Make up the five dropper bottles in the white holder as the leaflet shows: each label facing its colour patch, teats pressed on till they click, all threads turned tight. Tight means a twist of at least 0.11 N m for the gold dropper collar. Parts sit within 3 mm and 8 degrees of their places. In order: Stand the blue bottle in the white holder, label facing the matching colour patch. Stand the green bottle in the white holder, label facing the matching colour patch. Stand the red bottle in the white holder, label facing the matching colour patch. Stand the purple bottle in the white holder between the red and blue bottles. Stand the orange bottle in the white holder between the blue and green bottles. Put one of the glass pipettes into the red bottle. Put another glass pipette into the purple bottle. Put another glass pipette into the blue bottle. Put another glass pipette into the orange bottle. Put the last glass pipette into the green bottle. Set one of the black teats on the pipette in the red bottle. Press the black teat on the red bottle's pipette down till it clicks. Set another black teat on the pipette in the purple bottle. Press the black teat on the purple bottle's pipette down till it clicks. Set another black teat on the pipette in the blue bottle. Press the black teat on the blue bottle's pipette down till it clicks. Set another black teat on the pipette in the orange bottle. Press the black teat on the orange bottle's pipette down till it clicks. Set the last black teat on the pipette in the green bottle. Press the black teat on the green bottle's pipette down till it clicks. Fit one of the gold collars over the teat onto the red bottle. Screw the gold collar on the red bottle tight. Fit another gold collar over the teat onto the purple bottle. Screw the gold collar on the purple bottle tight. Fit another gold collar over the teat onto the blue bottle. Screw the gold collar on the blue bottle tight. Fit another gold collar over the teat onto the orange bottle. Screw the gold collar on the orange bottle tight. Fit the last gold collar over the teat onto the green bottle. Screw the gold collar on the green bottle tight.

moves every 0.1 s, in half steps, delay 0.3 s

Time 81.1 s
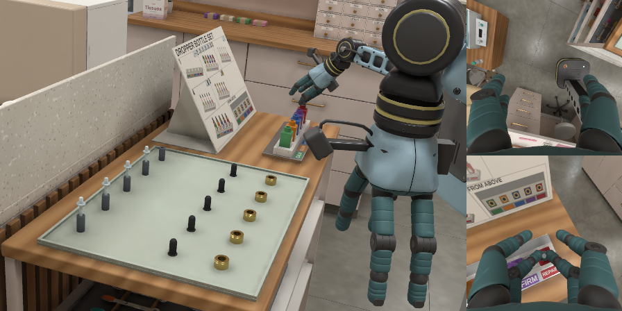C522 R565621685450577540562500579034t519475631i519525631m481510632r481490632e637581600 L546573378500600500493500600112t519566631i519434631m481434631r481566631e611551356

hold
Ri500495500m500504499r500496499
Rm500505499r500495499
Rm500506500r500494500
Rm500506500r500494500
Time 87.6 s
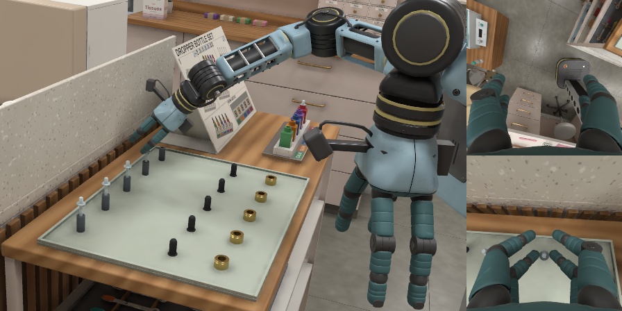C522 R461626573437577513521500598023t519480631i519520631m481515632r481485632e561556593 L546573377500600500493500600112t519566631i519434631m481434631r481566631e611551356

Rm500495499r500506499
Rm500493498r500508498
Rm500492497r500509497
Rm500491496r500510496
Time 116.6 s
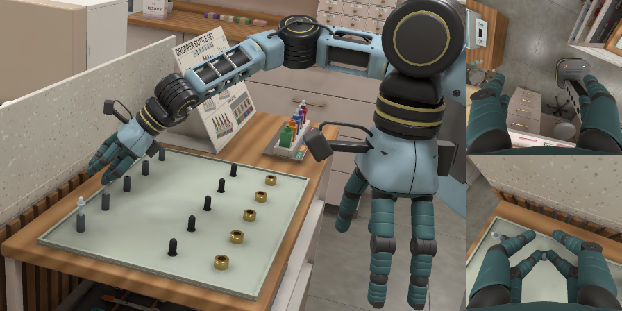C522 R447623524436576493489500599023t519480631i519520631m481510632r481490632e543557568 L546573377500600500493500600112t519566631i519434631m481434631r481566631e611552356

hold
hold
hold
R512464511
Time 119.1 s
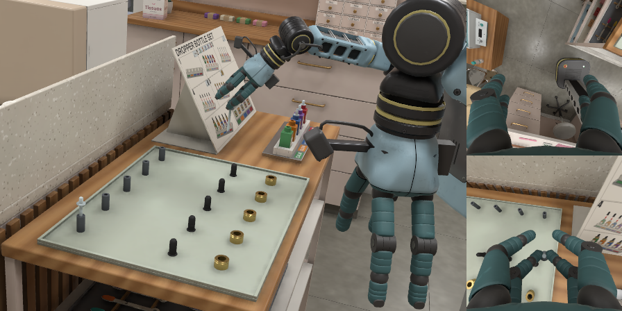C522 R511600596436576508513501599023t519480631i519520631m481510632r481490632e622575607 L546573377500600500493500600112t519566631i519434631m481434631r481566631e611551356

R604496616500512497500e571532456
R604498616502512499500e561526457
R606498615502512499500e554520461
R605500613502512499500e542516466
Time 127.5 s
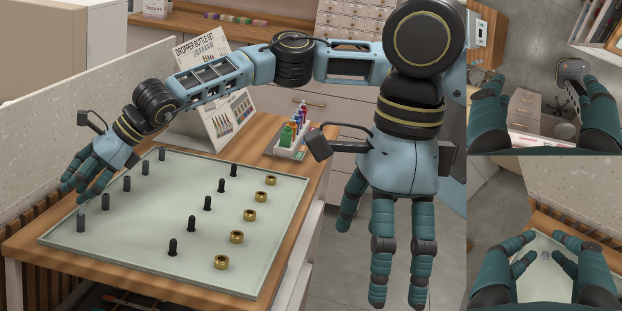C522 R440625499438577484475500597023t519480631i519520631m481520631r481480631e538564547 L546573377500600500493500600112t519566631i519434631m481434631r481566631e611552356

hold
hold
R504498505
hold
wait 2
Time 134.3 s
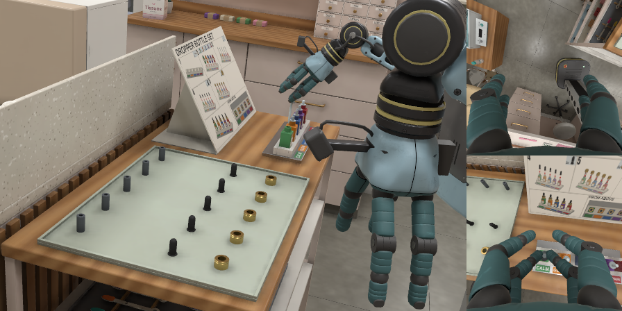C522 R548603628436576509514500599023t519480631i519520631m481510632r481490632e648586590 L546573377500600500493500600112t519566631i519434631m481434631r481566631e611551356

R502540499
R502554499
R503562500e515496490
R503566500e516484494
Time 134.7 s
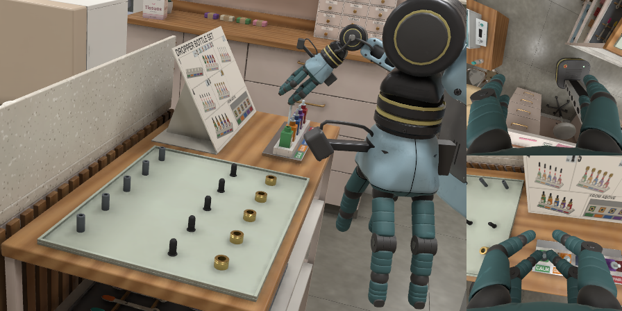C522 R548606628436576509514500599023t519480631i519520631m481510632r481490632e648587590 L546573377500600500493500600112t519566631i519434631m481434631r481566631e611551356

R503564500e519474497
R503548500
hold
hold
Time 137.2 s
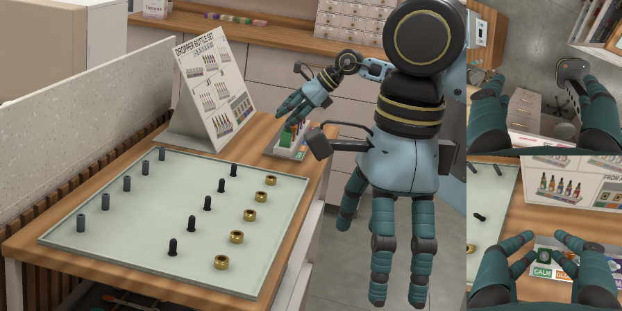C522 R548620627436576509514500599029t519477631i519522631m481521631r481479631e652584588 L546573377500600500493500600112t519566631i519434631m481434631r481566631e611551356

R474452467499506493500e489448530
R447454437497510487500e466444549
R426474413496514480500e436454564
R413494395495516476500e407462573
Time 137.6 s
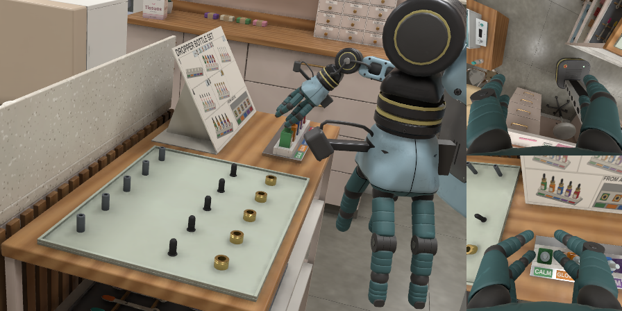C522 R547617626437577510515500599029t519477631i519523631m481522631r481478631e651580590 L546573378500600500493500600112t519566631i519434631m481434631r481566631e611551356

R407504388495516476500
R407514388495518476500
R410524388495518476500
R412534391493518477500
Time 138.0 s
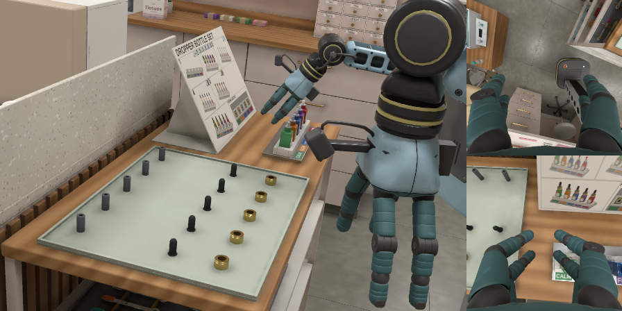C522 R536614613447584512522501598029t519477631i519523631m481522631r481477631e644574598 L546573377500600500493500600112t519566631i519434631m481434631r481566631e611551356

R416548395492516478500
R431564412493514483500
R448574431495510486500
R470558457
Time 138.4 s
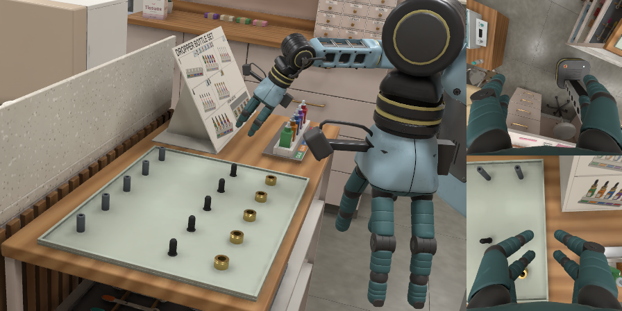C522 R521619595460591513532500595029t519477631i519523631m481522631r481477631e620567609 L546573377500600500493500600112t519566631i519434631m481434631r481566631e611551356

hold
hold
hold
hold
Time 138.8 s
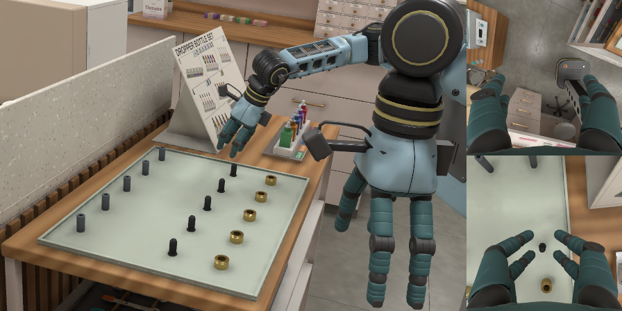C522 R512630584469594513537499593029t519477631i519523631m481522631r481477631e598562610 L546573377500600500493500600112t519566631i519434631m481434631r481566631e611551356

hold
R500520500
R503540500
R503554500
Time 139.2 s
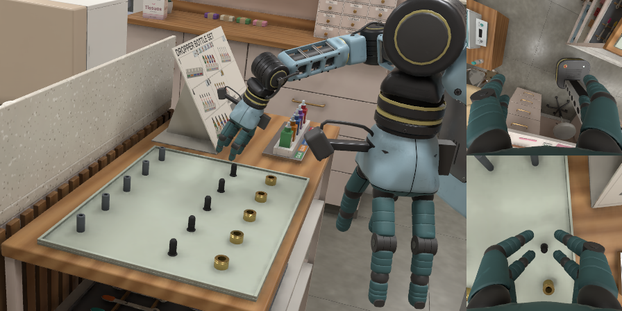C522 R512630584468594513537500593029t519477631i519523631m481522631r481477631e597562610 L546573377500600500493500600112t519566631i519434631m481434631r481566631e611551356

R504556502
R503540500
hold
R503508500
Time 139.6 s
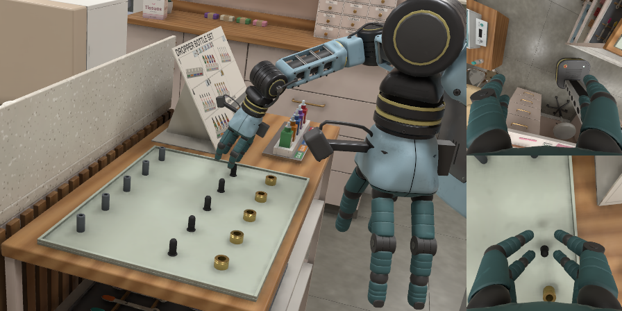C522 R512637584468594513537500593029t519477631i519523631m481522631r481477631e595563610 L546573377500600500493500600112t519566631i519434631m481434631r481566631e611551356

hold
hold
hold
Rm500497501r500503501
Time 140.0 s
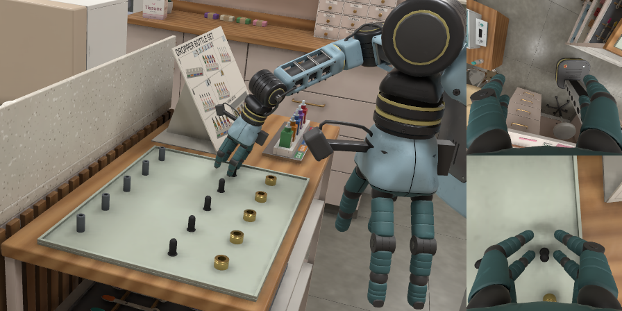C522 R513640584468594513537500593029t519477631i519523631m481522631r481477631e595563609 L546573377500600500493500600112t519566631i519434631m481434631r481566631e611551356

hold
Rm500497501r500503501
Rm500497501r500504501
Rm500496500r500504500
Rm500495500r500505500
Rm500495500r500506500
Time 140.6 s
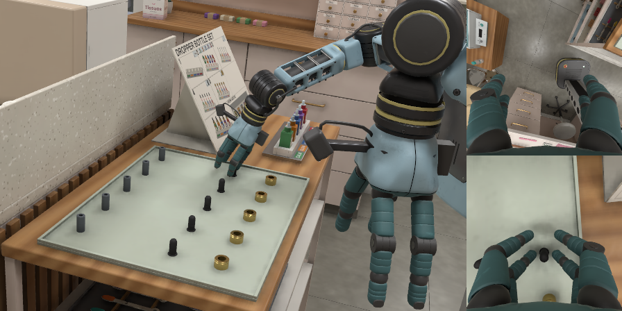C522 R513640584468594513537500593029t519477631i519523631m481520632r481480632e595563609 L546573377500600500493500600112t519566631i519434631m481434631r481566631e611551356

Rm500495499r500506499
Rm500494499r500506499
Rm500494499r500507498
Rr500507498
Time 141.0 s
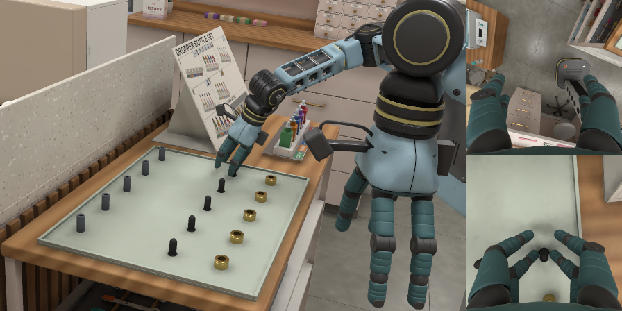C522 R513640584468594513537500593029t519477631i519523631m481515632r481485632e595563609 L546573377500600500493500600112t519566631i519434631m481434631r481566631e611551356

hold
hold
R500470500
R500446500
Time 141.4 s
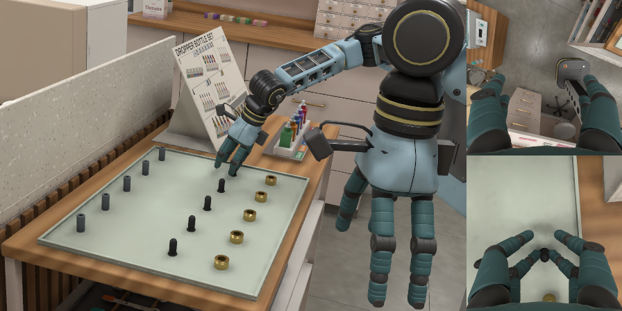C522 R513640584468594513537500593029t519477631i519523631m481514633r481487632e595563609 L546573377500600500493500600112t519566631i519434631m481434631r481566631e611551356

R503448500
R503468500
R503486500
hold
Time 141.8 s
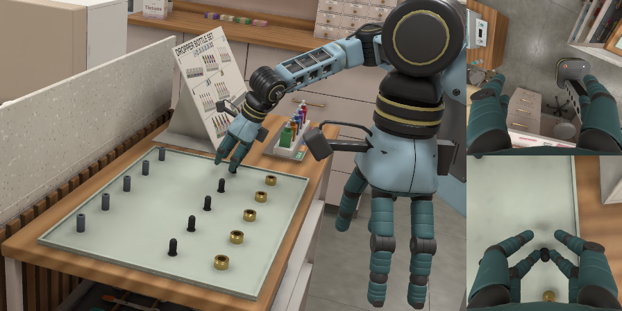C522 R512637584468594513537500593029t519477631i519523631m481514633r481488632e596563610 L546573377500600500493500600112t519566631i519434631m481434631r481566631e611551356

hold
hold
B499496500
B495484500
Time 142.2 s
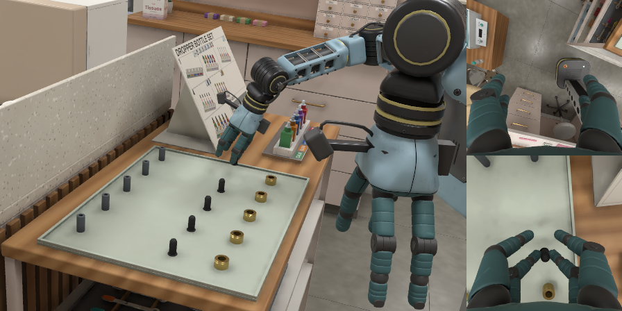C522 R512633584468594513537500593029t519477631i519523631m481514633r481488632e597562610 L546573377500600500493500600112t519566631i519434631m481434631r481566631e611551356

B491470500
B489462500
B489464500
B492474500
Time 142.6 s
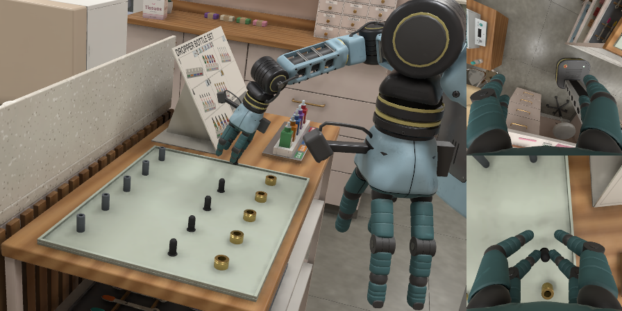C522 R513632587468594514537499593029t519477631i519523631m481514633r481488632e599562617 L546574380500600501493499600112t519566631i519434631m481434631r481566631e613551363

R499496490500500500500
hold
hold
hold
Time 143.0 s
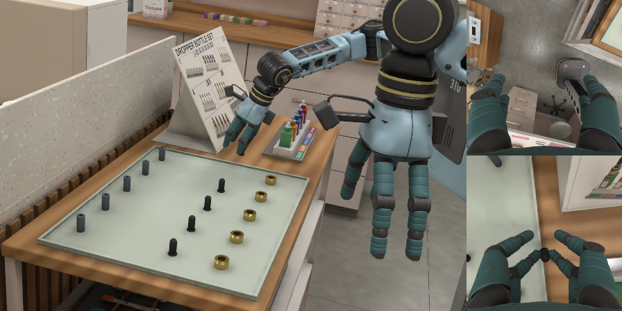C522 R517634604468594512537501593029t519477631i519523631m481514633r481488632e601562627 L550572398500600499493501600112t519566631i519434631m481434631r481566631e615551374

hold
hold
hold
hold
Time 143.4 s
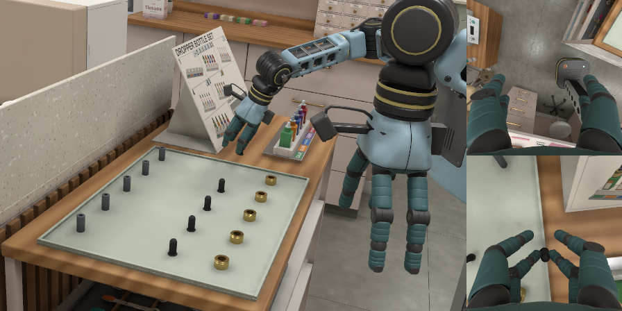C522 R516633601468594513537500593029t519477631i519523631m481514633r481488632e601562627 L550574394500600500493500600112t519566631i519434631m481434631r481566631e615551374

hold
hold
hold
hold
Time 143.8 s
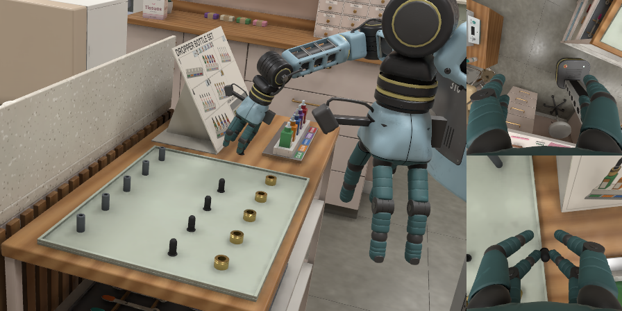C522 R516633602468594512537500593029t519477631i519523631m481514633r481488632e601562628 L550573395500600500493500600112t519566631i519434631m481434631r481566631e615551374

R509460513
R518424530
R537410561500504500500
R555422590500508500500
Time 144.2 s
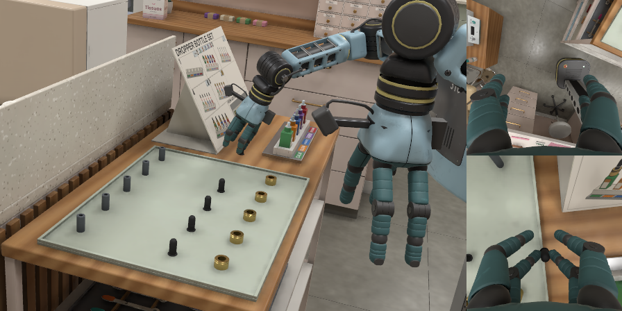C522 R517633602468594512537500593029t519477631i519523631m481514633r481488632e602562628 L550573395500600500493500600112t519566631i519434631m481434631r481566631e615551374

R568440614502510499500
R573452625502510499500e596522491
R577460630502510499500e590526485
R577462630500510500500
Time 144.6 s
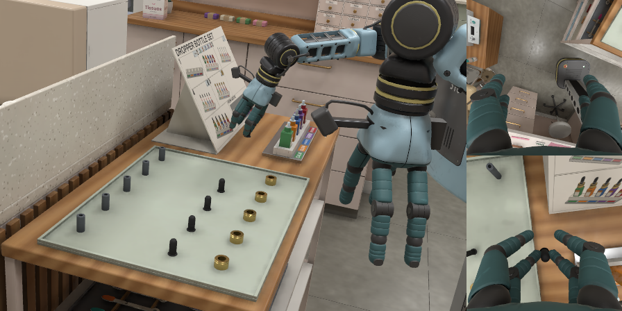C522 R522620612468594513539501592029t519477631i519523631m481514633r481488632e615564628 L550573395500600500493500600112t519566631i519434631m481434631r481566631e615551374

R577464630500510500500
R578464631502510499500
R578462631502510499500e545512485
R578462631502510499500e536510487
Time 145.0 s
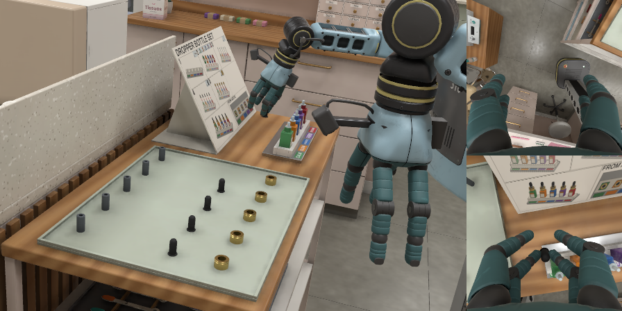C522 R532614630469594514543501590029t519477631i519523631m481514633r481488632e626567626 L550573395500600500493500600112t519566631i519434631m481434631r481566631e615551374

R578462628502510499500e522508492
R578462628502512499500e516500494
R578462628502512499500e504498499
R575466628502510499500e494494502
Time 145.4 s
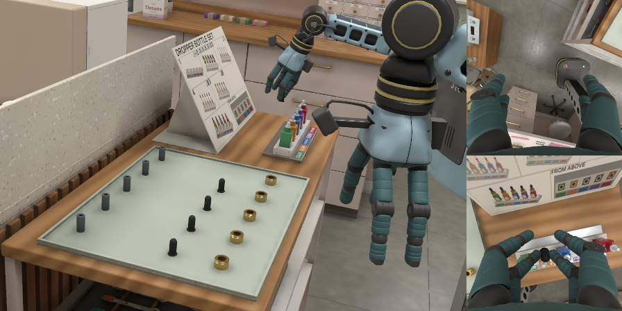C522 R544608651470594516548501588029t519477631i519523631m481514633r481488632e634569624 L550573395500600500493500600112t519566631i519434631m481434631r481566631e615551374

R570490617503510500500e491496505
R560522599503508500500
R542562567
R523586536
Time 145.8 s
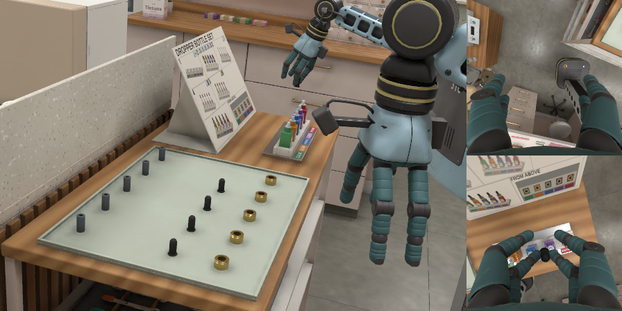C522 R558601674471594517553501585029t519477631i519523631m481514633r481488632e635568623 L550573395500600500493500600112t519566631i519434631m481434631r481566631e615551374

R510574515
hold
hold
hold
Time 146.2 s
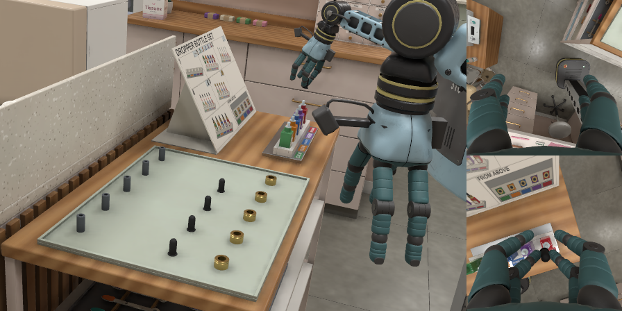C522 R564611685471594518556501583029t519477631i519523631m481514633r481488632e635569623 L550573395500600500493500600112t519566631i519434631m481434631r481566631e615551374

hold
hold
R502504499
R502508499
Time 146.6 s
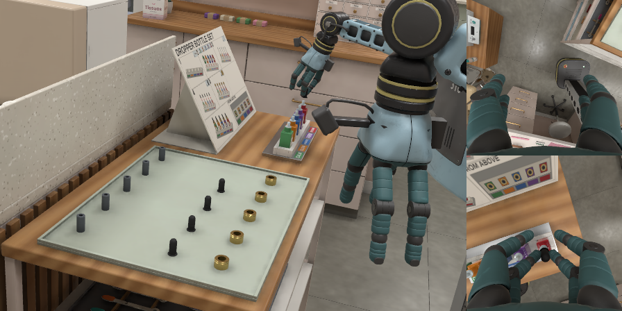C522 R564615685472594519556500583029t519477631i519523631m481514633r481488632e636569623 L550573395500600500493500600112t519566631i519434631m481434631r481566631e615551374

R502512499e499512498
R502512499e497512500
R502516499e497510500
R503520497e502506499
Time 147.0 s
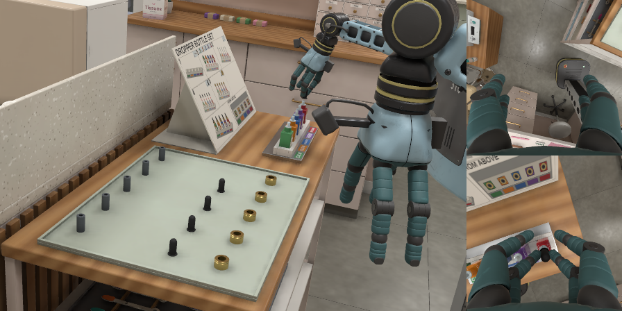C522 R564616685472594519556500583029t519477631i519523631m481514633r481488632e636570623 L550573395500600500493500600112t519566631i519434631m481434631r481566631e615551374

R503516497e500504500
Re503498500
R502502499
hold
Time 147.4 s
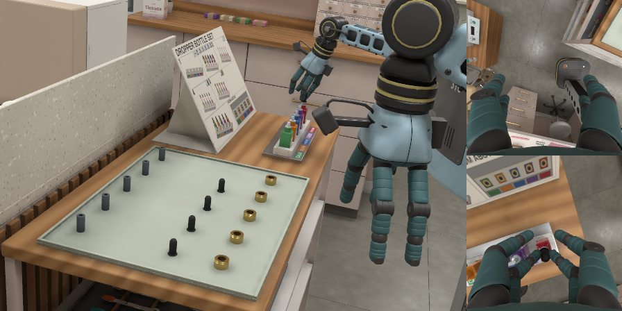C522 R564619685472594519556500583029t519477631i519523631m481514633r481488632e636571623 L550573395500600500493500600112t519566631i519434631m481434631r481566631e615551374

hold
hold
Rt500516500i500489500m500511500r500489500
Rm500510499r500491499
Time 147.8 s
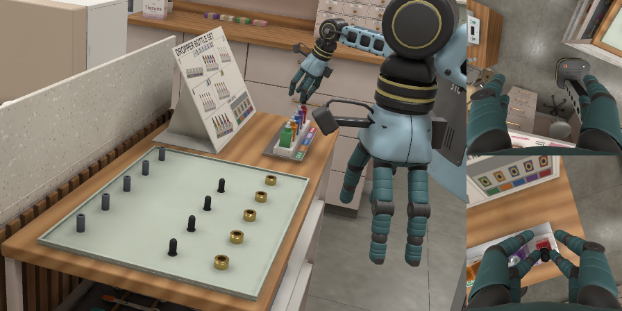C522 R564619685472594519556500583029t519477631i519523631m481514633r481488632e636571623 L550573395500600500493500600112t519566631i519434631m481434631r481566631e615551374

Ri500489499r500492498
Ri500490499m500505499r500493499
Ri500493499m500501500r500497500
Rm500499499
hold
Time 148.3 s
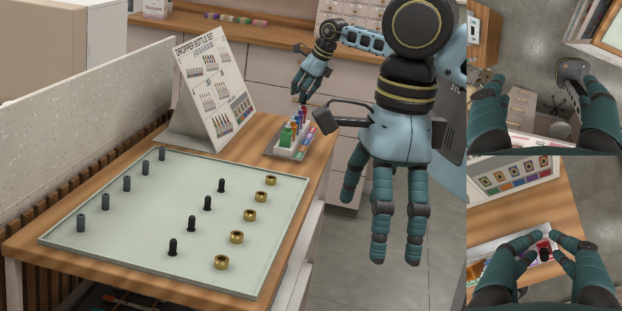C522 R564619685472594519556500583004t519492631i519512631m481523632r481480631e636571623 L550573395500600500493500600112t519566631i519434631m481434631r481566631e615551374

hold
hold
R510492494492500488500
R519484489486500478500
R525476486479500470500
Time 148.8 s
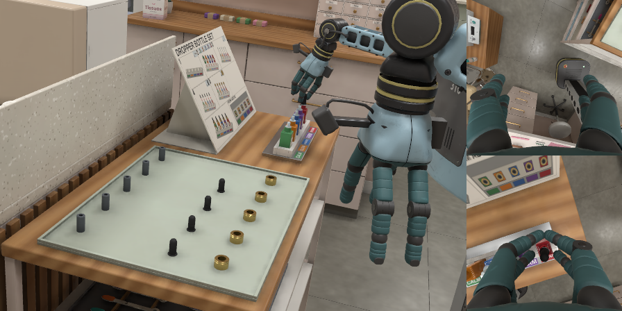C522 R564619685472594519556500583000t519493631i519507631m481522631r481477631e636571623 L550573395500600500493500600112t519566631i519434631m481434631r481566631e615551374

R528474483477500467500
R527474482478500466500
R527476482478500466500
R519482486483500475500
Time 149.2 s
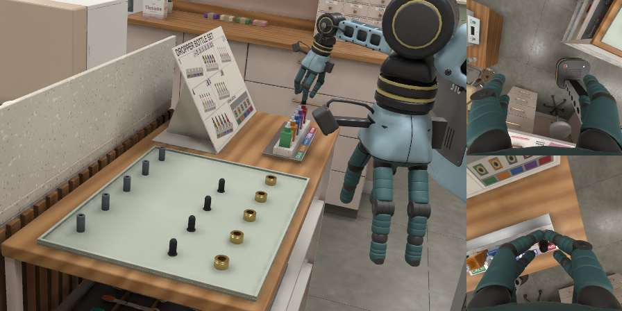C522 R568616683484598510556500583000t519493631i519507631m481522631r481477631e632567625 L550573395500600500493500600112t519566631i519434631m481434631r481566631e615551374

hold
hold
hold
hold
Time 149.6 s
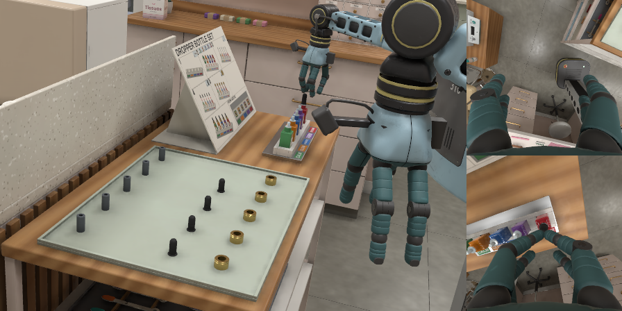C522 R571614680499600500556500583000t519493631i519507631m481522631r481477631e626564626 L550573395500600500493500600112t519566631i519434631m481434631r481566631e615551374

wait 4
R503498497
hold
hold
hold
R503506500
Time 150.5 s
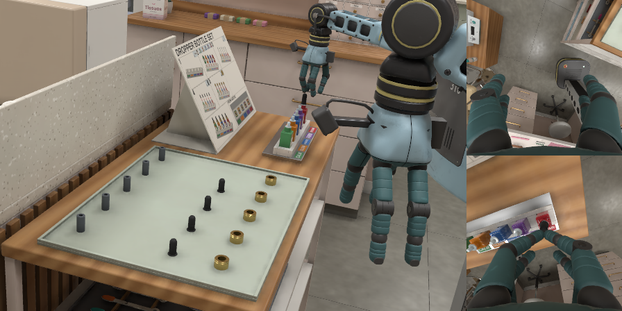C522 R571613680500600500556500583000t519493631i519507631m481522631r481477631e626564627 L550573395500600500493500600112t519566631i519434631m481434631r481566631e615551374

R503514500
R502522499
R502526499
R502528499e503508497
R503530500i500498499e502508499
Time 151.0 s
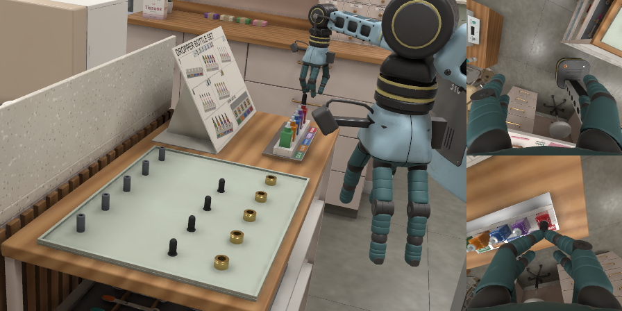C522 R572614680500600500556500583000t519493631i519507631m481522631r481477631e626564627 L550573395500600500493500600112t519566631i519434631m481434631r481566631e615551374

Ri500497499e497512500
R501522504i500495499
R501502504i500493499
R500482506t500498502i500492499
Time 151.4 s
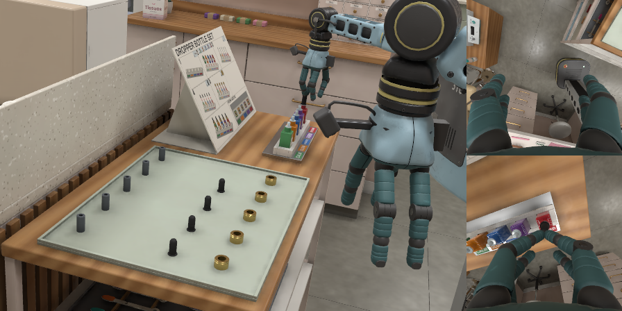C522 R572617680499600501556500583000t519494630i519508630m481522631r481477631e626565626 L550573394500600500493500600112t519566631i519434631m481434631r481566631e615551374

R494474508t500498502i500491499
R487474509t500501500i500500499
R478484514i500502500
R469498519
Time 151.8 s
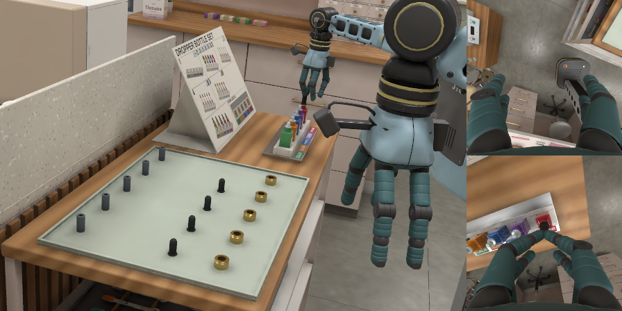C522 R572616680499600500556500583000t519492631i519505630m481522631r481477631e626565626 L550573395500600500493500600112t519566631i519434631m481434631r481566631e615551374

R466516522
R469530522
R476540515
R488540508
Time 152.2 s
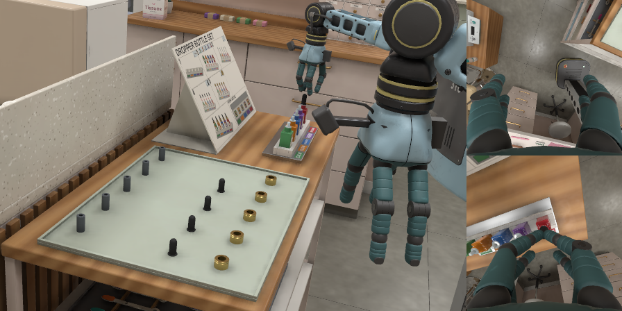C522 R568614683500600499556501583000t519493631i519507631m481522631r481477631e618563628 L550573395500600500493500600112t519566631i519434631m481434631r481566631e615551374

R497528503
hold
hold
hold
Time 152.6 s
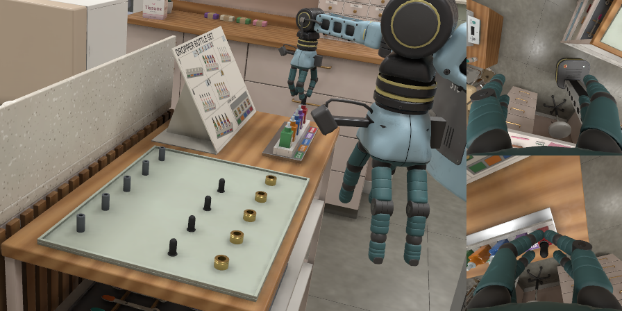C522 R564619685500600499556501583000t519493631i519507631m481522631r481477631e614563628 L550573396500600500493500600112t519566631i519434631m481434631r481566631e615551374

R502500499
hold
Rt500485500i500510500m500490500r500510500
hold
Ri500510500
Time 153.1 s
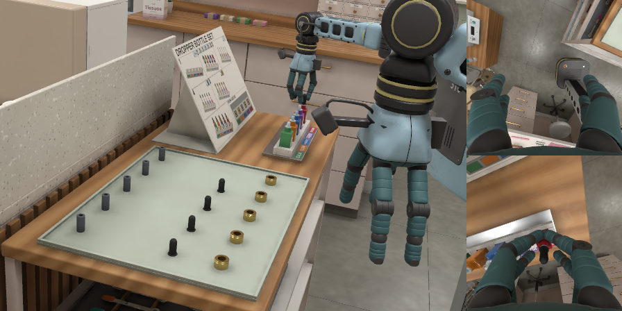C522 R564621686500600500556500583000t519493631i519507631m481522631r481477631e614563628 L550573395500600500493500600112t519566631i519434631m481434631r481566631e615551374

Ri500510501
hold
Ri500505500m500497499r500504499
Rm500496499r500506498
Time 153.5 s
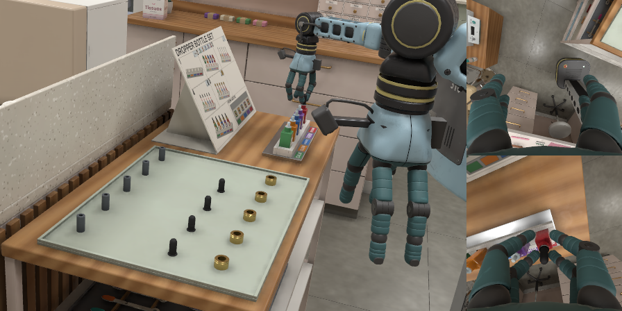C522 R564621686500600500556500583023t519478631i519518631m481514631r481486632e614563628 L550573395500600500493500600112t519566631i519434631m481434631r481566631e615551374

Rm500495499r500507497
Rm500493498r500508497
Rm500492498r500508496
Rm500491497
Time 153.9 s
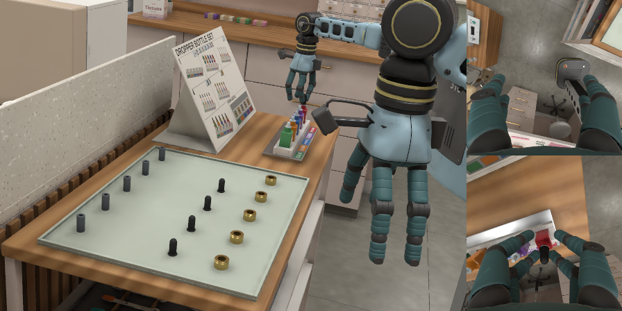C522 R564621686500600500556500583029t519478631i519522631m481514632r481487631e614563628 L550573395500600500493500600112t519566631i519434631m481434631r481566631e615551374

hold
hold
R502486499
R504476499
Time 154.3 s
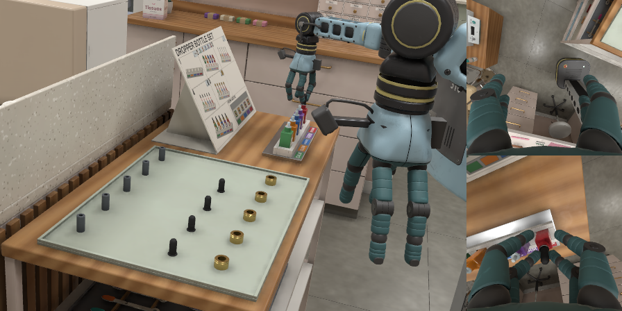C522 R564621686500600500556500583029t519478631i519523631m481513632r481487631e614563628 L550573395500600500493500600112t519566631i519434631m481434631r481566631e615551374

R504478499
hold
hold
hold
